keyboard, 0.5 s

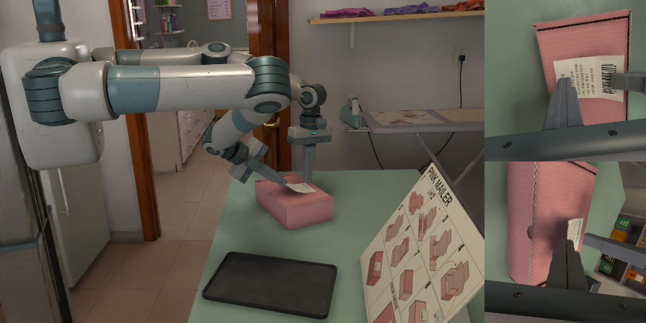R 95 497 1205, 71 65 28, 60 -76 23, 0. L 177 501 1235, -6 100 -2, -93 -7 -36, 0. Base. Camera 610, -2 33 94, 100 6 0

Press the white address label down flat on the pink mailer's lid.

R> a1 f8 L> a2 f3 s1
